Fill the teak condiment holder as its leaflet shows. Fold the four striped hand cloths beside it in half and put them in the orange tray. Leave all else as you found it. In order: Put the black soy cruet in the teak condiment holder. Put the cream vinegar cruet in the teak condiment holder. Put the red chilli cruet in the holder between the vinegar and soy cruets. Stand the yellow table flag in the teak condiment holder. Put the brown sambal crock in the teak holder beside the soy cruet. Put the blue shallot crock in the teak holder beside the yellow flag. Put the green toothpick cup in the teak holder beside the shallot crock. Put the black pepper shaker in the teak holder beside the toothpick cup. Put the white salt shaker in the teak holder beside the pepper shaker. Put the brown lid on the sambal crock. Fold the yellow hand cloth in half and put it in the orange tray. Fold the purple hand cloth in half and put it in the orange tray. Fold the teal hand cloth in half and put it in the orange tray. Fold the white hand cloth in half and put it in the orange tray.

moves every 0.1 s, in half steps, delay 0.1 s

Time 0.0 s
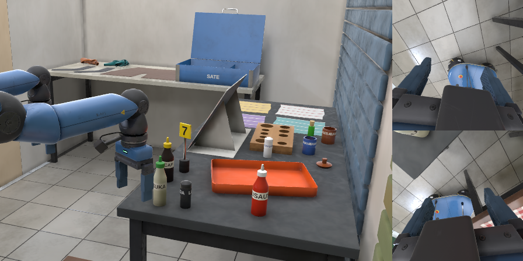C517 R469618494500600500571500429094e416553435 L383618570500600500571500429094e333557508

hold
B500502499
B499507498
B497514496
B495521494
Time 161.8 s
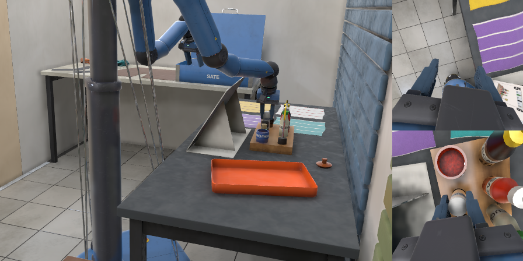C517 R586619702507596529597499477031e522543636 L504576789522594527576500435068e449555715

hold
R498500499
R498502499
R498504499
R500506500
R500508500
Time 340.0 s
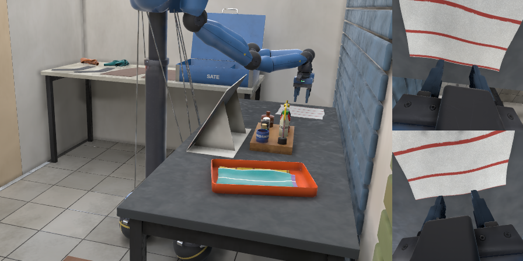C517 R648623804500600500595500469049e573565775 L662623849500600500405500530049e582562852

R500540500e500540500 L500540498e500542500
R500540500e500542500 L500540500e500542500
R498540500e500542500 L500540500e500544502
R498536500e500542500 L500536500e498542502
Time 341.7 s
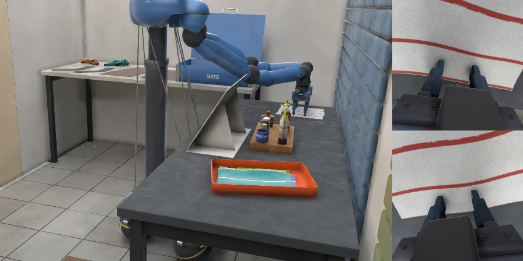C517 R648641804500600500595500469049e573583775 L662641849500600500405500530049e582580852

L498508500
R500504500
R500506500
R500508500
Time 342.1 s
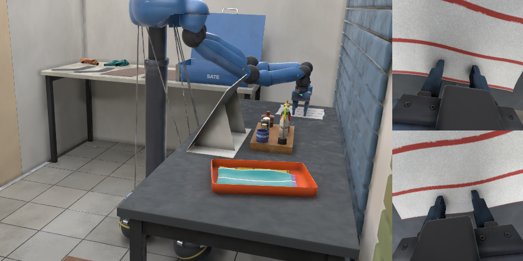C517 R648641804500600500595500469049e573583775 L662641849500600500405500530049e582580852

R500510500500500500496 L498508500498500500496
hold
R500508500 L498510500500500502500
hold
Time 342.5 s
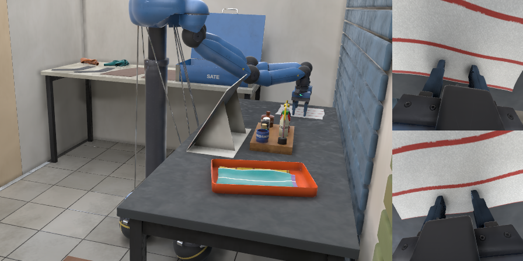C517 R648641804500600500595500469048e573583775 L661641849500600500405500530046e582581852

R502508498500500500495 L502508498500500500495
hold
R502510498500500500494 L500510500498500502495
hold
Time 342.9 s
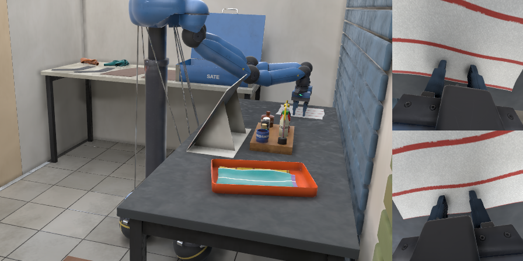C517 R648641804500600500595500470037e573583775 L662641849500600500405500530038e582581852

R502510500500500500494 L500508500500500500494
hold
R502510498500500500495 L500510500500500502495
R502508498
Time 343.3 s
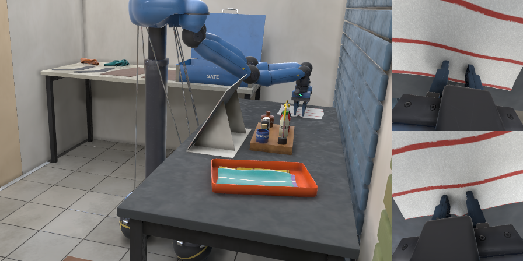C517 R648641804500600500595500469029e574583775 L661641849500600500405500530029e582581852

R502508498500500500494 L500510498500500500494
hold
R500510500500500500495 L500510500498500502494
hold
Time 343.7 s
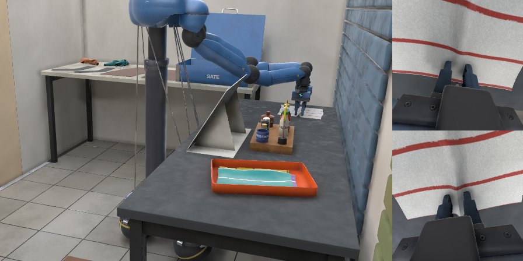C517 R648641804500600500595500469020e573583775 L662641849500600500405500530020e582581852

R502510498500500502494 L500510500500500500494
hold
R502510498500500500493 L500508500500500502492
L500510500
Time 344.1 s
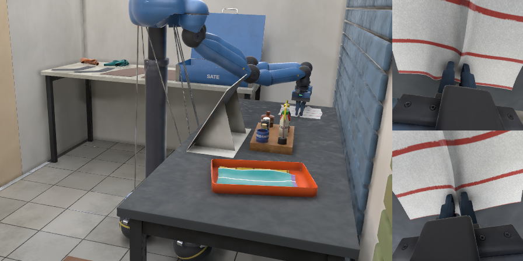C517 R648641804500600500595500469009e574582775 L662641849501600500405500530009e582581852

hold
hold
hold
hold
hold
L500508498
hold
L500510500
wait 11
L500508500
hold
R500512498 L500510498
hold
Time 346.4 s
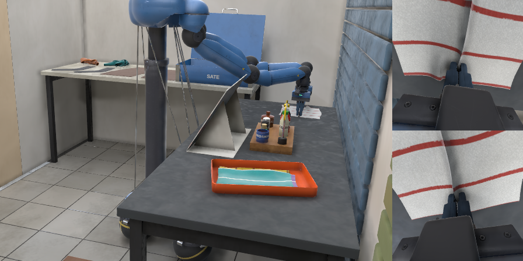C517 R648641804500600500595500470007e574583775 L662641849500600500405500530006e582580852

R500510498
hold
R500510498500500500495
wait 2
R500512498 L500508500
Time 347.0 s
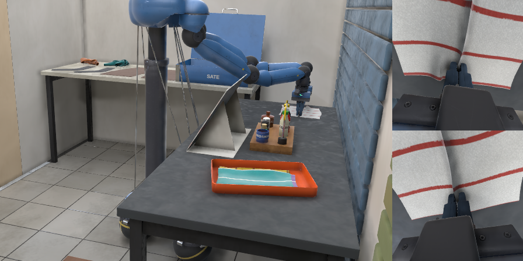C517 R648641804501600500595499470006e573583775 L662641849500600500405500530006e582580852

hold
L500510500
R500510498
hold
hold
R500512498
hold
hold
R500510498
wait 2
R500512498
L500508498
hold
R500510498 L500510500
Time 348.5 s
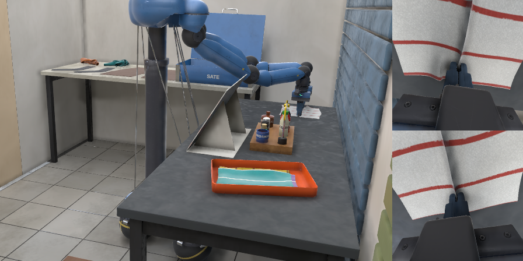C517 R648641804501600500595499470003e573583775 L662641849500600500405500530006e582580852

hold
hold
hold
R500512498
hold
hold
R500510498
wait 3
L500508500
R500508498 L500506500
R500506498 L500504500
R500504498 L500502498
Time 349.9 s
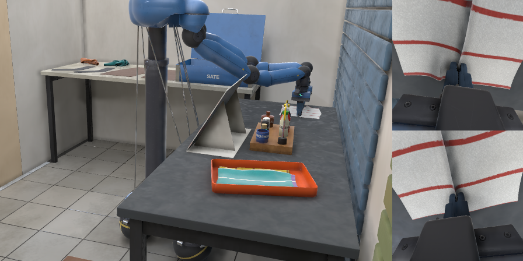C517 R648641804500600500595500470003e573583775 L662641849500600500405500530006e582580852

R500502498 L500500498
R500500498 L500498500
R500496498 L500494500500500500495
R500492500 L500490500
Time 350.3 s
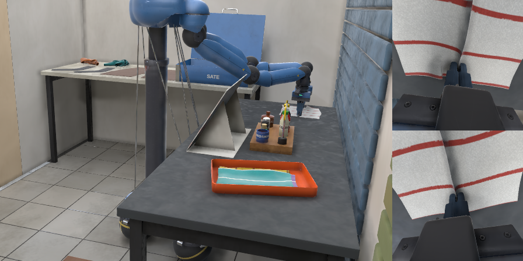C517 R648641804500600500595500470002e573583775 L662641849500600500405500530005e582580852

R500488500 L500488500
R500484500 L498484500
R498482500 L498482500
R498484500 L500486500
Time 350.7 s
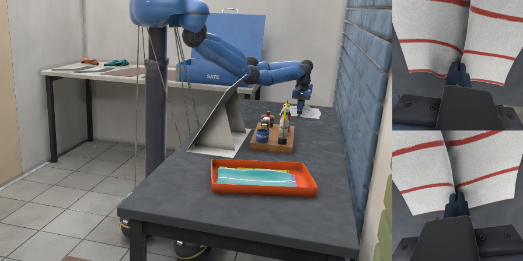C517 R648638804500600500595500469002e573583775 L662638849500600500405500530002e582581852

R500492500 L500492500
hold
hold
L500498500
R498492500e500492500 L500492500e500494500
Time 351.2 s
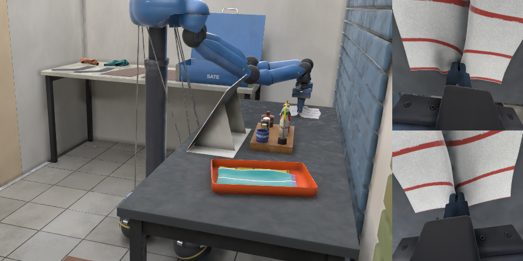C517 R648637804500600500595500470002e573583775 L662636849500600500405500530002e582580852

R498480500e500480500 L500480500e500482500
R498466500e500466500 L498468500e500468500
R498456500e502458500 L498456500e500460500
R500448500e502456500 L498448500e500458500
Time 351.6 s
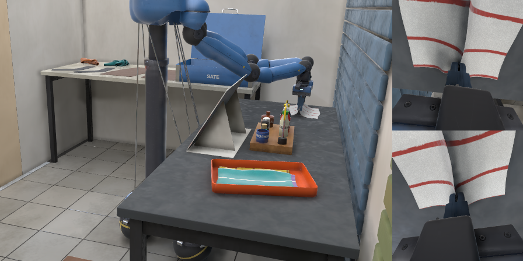C517 R648632804500600500595500470002e573579775 L662632849500600500405500530002e582576852

R500450500e502458500 L500450500e500460500
R500456498e502460500 L500456500e500460500
R500460500e500460500 L500460500e500460500
R500460500e500460500 L500460500e500460500
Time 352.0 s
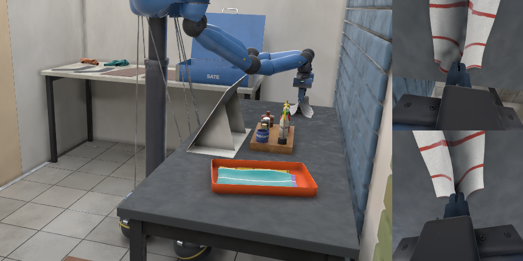C517 R648621804500600500595500470002e574569775 L662621849500600500405500530002e582567852

R498460500e500460500 L500460500e500462500
R498462500e500460500 L498462500e500462500
R500462500e500458500 L498460500e500460500
R500458500e502458500 L500458500e500460500
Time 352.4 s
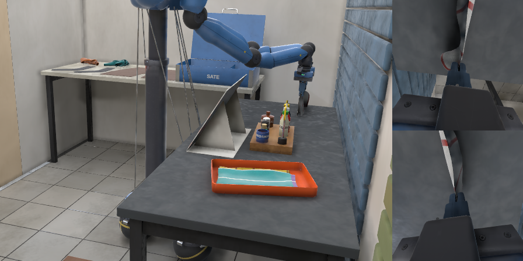C517 R648613804500600500595500470002e573561775 L662612849500600500405500530002e582558852

R500458500e500460500 L500460500e500460500
R498462500e500460500 L500462500e500460500
R498470500e500460500 L500470500e498460500
R500482500e500470500 L500482500e498472500
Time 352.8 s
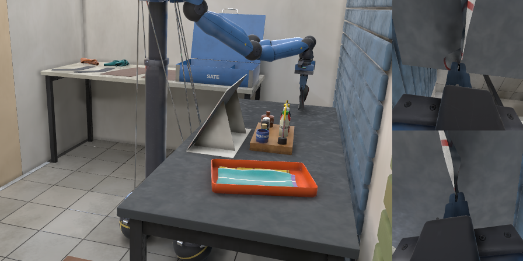C517 R648604804500600500595500470002e573552775 L662603849500600500405500530002e582549852

hold
hold
L500498500
hold
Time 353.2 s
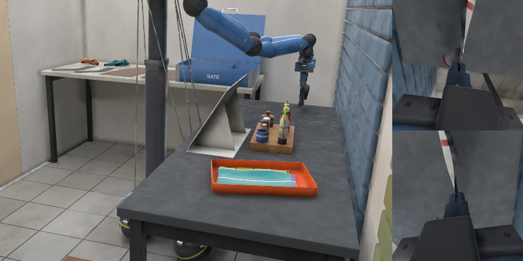C517 R648602804500600500595500470002e573548775 L662602849500600500405500530002e582546852

R498498498
hold
hold
hold
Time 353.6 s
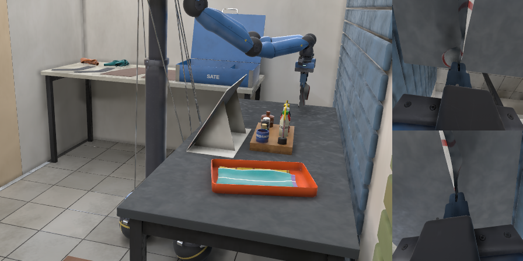C517 R648602804500600500595500470002e573548775 L662601849500600500405500530002e582546852

hold
hold
hold
hold
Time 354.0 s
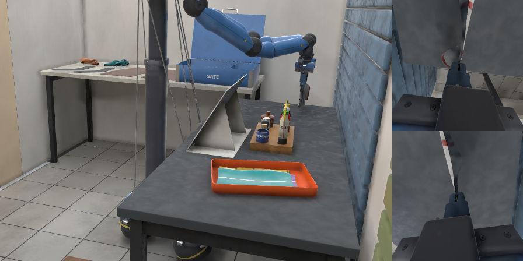C517 R648602804500600500595500470002e573548775 L662601849500600500405500530002e582546852

hold
hold
hold
hold
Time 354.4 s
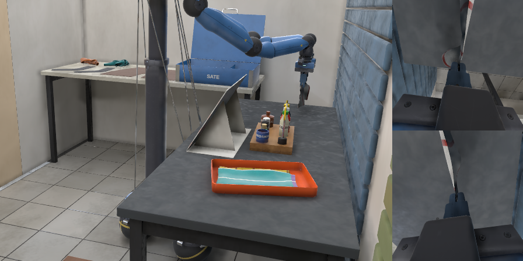C517 R648602804500600500595500470002e573548775 L662601849500600500405500530002e582546852

hold
hold
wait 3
R500494500 L500494500
R500484500e502482500 L500484500e500486500
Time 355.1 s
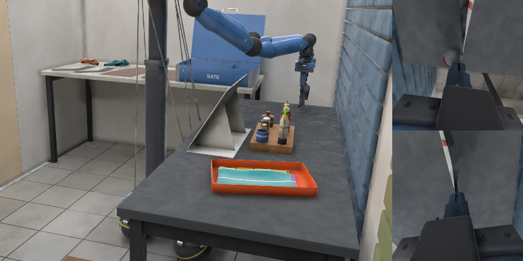C517 R648602804500600500595500470002e573548775 L662601849500600500405500530002e582546852

R498470500e500466500 L500470500e500468500
R498456500e500456500 L498456500e500458500
R498448500e500456500 L498448500e500458500
R498446500e502458500 L498448500e500460500
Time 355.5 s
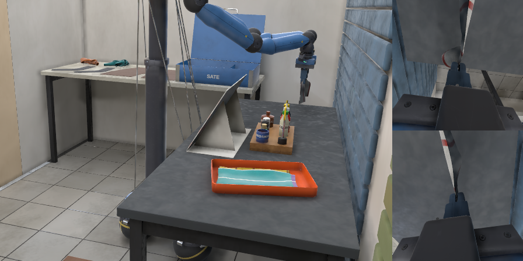C517 R648595804500600500595500470002e573542775 L662595849500600500405500530002e582539852

R500454500e502458500 L498454500e500462500
R500460500e500458500 L500460500e500460500
R500462500e500458500 L500462500e500460500
R500462500e500460500 L500460500e500460500
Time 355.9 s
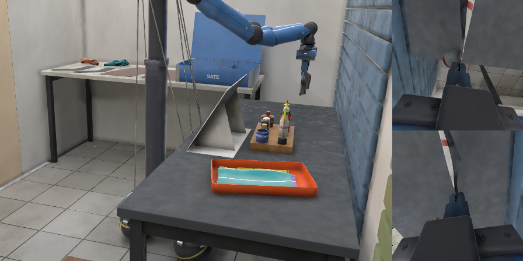C517 R648585804500600500595500470002e574533775 L662584849500600500405500530002e582530852

R498460500e500460500 L498460500e500462500
R498456500e500458500 L498456500e500460500
R498456500e500458500 L500456500e500458500
R500458500e502458500 L500458500e500460500
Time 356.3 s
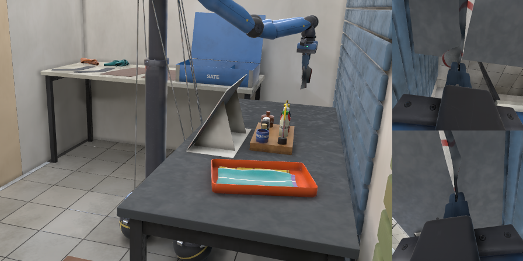C517 R648576804500600500595500470002e573524775 L662575849500600500405500530002e582521852

R500464498e500460500 L500464500e500462500
R500474498e500460500 L500474500e498462500
R500486500e500476500 L500486500e498476500
R498496500
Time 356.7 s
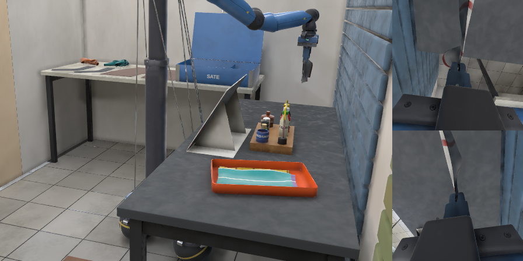C517 R648568804500600500595500470002e573515775 L662568849500600500405500530002e582512852

hold
hold
hold
hold
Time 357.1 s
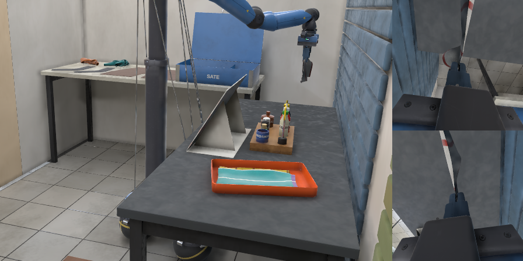C517 R648568804500600500595500470002e573514775 L662567849500600500405500530002e582511852

L498498500
hold
hold
hold
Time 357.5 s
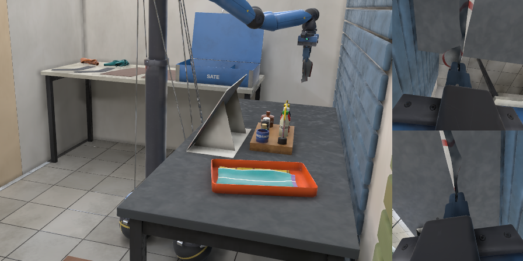C517 R648568804500600500595500470002e573514775 L662567849500600500405500530002e582512852

hold
hold
R490502500500502502500 L494504500500504500500
R478506502500506502500 L488508500500506498500
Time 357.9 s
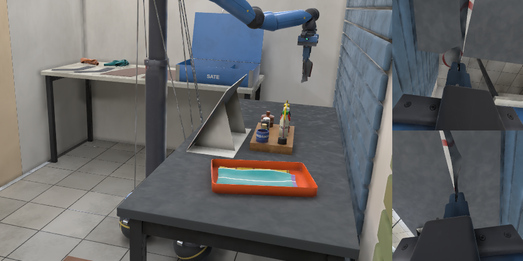C517 R648568804500600500595500470002e573514775 L662567849500600500405500530002e582512852

R466510505498510500500 L484512498500510498500
R460512507498512500500 L482512498500514500500
R458514509500514500500 L480514498500514500500
R458516509500514500500 L478516498500514500500
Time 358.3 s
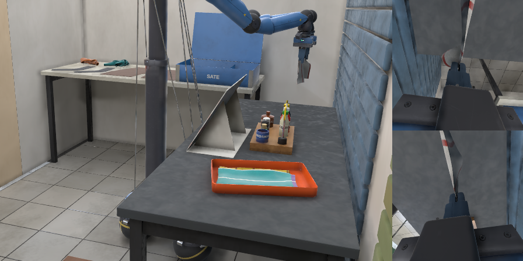C517 R641570805500600500593500463002e568521775 L659570849500600500407500538002e579517852

R458516507500514500500 L480516498500514500500
R458516507500516500500 L480516498500514500500
R458516509500516500500 L478516496500514500500
R458516509500514500500 L478514496500514500500
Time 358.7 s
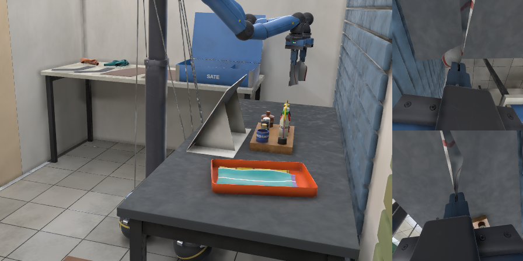C517 R632574807500600500588500453002e561530774 L654574848500600500412500547002e574523852

R458514509500514500500 L480514496500514500500
R458516509500514502500 L480516496500516500500
R460516509500514502500 L478516496500516500500
R460516509500514500500 L478516496500514500500
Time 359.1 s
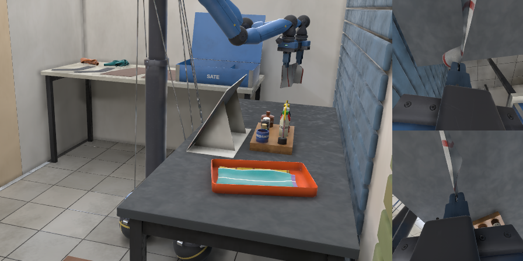C517 R623577809500600500582500443002e553536774 L650577847500600500418500557002e570528852

R460516511500514500500 L478516496500514500500
R460516511500514500500 L478516496500514500500
R460514511500514500500 L478514496500514500500
R462514511500514500500 L478514496500514500500
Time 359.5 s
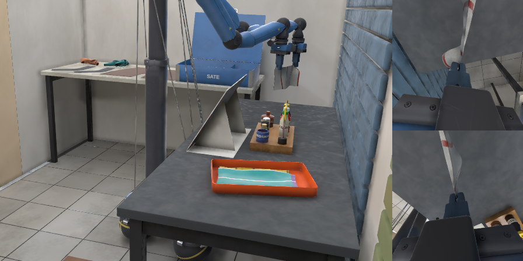C517 R614581811500600500576500434002e547541773 L645581847501600500425501566002e565533851

R472512507500510502500 L484510496500510500500
R482506504500506502500 L490508496500506500500
R492502502500504500500
hold
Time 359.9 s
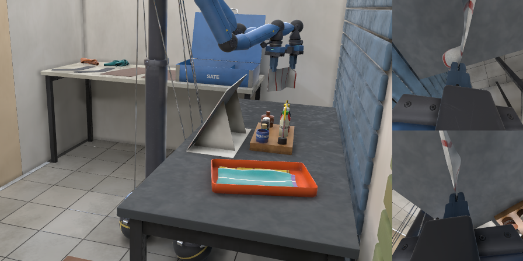C517 R608583813499600500570500429002e542544772 L641584846500600500430501572002e562536851

R500500500
hold
hold
hold
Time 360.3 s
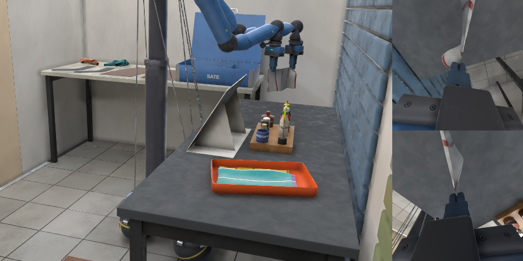C517 R608584813500600500570500428002e542544772 L641584846500600500430501572002e562536851

hold
hold
R498498500
hold
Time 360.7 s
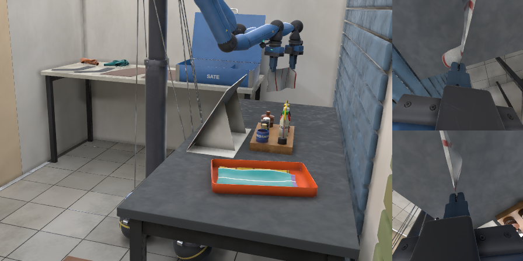C517 R608584813500600500570500428002e542544772 L641584846500600500430501572002e562536851

hold
hold
hold
R500500500
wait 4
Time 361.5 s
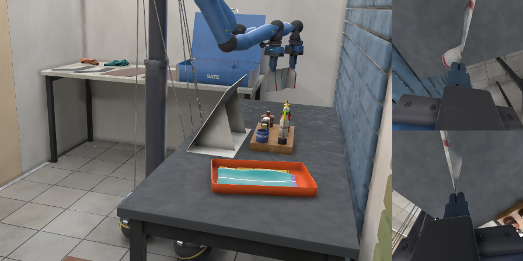C517 R608584813500600500570500428002e542544772 L641584846500600500430501572002e562536851

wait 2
B497500499
B490499496
B482499492
B474499489
B466498486
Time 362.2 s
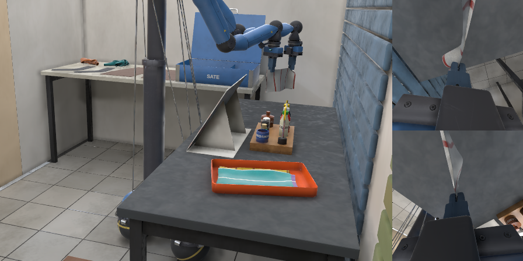C517 R605584812499600500569500427002e537544772 L639585844500600500431500573002e558536850

B459497483
B453497480
B448498478
B444498476
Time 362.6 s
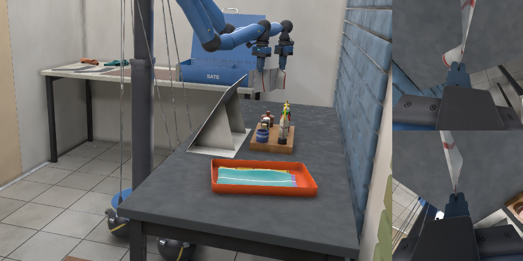C517 R587584805500600500565500424002e518544768 L622584835500600500435500576002e543536845

B440497474
B436497472
B433497471
B432497471
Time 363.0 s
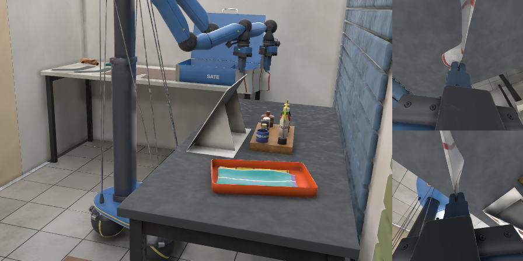C517 R560584796499600500559500419002e489544765 L598584823500600500441500581002e520536840

B431497470
B431497470
B432497471
B435497472
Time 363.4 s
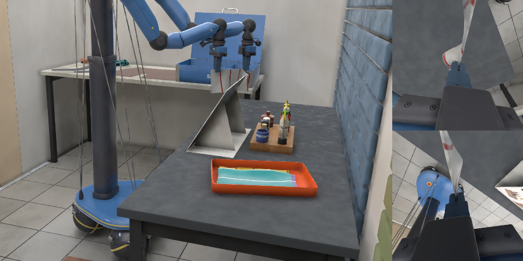C517 R528584788500600500551500414003e454544764 L568584812500600500449500586002e492536836

B438497474
B442497475
B447498477
B453498479
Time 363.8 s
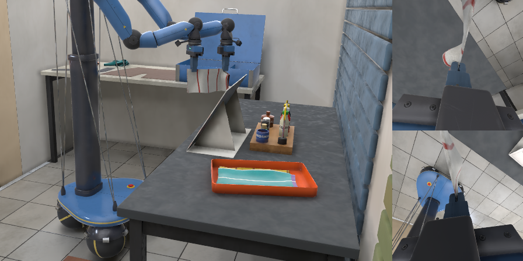C517 R498583785500600500543500410003e423544767 L540584805500600500456501590002e467536835

B458498482
B465498485
B472498488
B480498491
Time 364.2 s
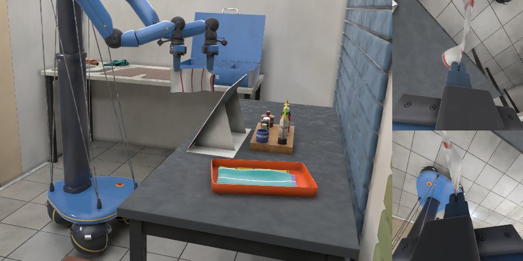C517 R478583783500600500538500408003e402544770 L521583801501600499462501592002e450536835

B488499495
hold
B501496498
B504489495
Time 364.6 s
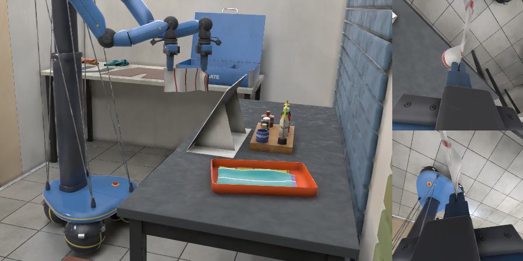C517 R471583783500600500536500407003e395544771 L515583800501600499463501593002e444536836

B506482492
B508474489
B509467486
B511460483
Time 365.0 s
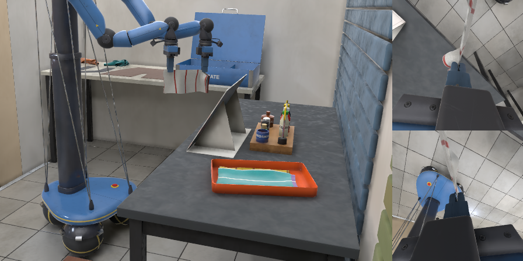C517 R471584774499600499534500406003e394544762 L515584789500600499465501594002e444536826

B514455481
B516450479
B517445477
B518441475
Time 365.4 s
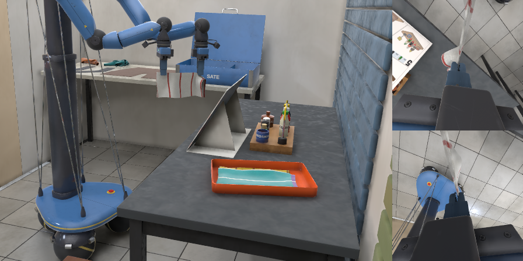C517 R465583745500600500529500404003e388544739 L509584759500600499471501596002e442536800

B519438473
B520436472
B520435472
B520434472
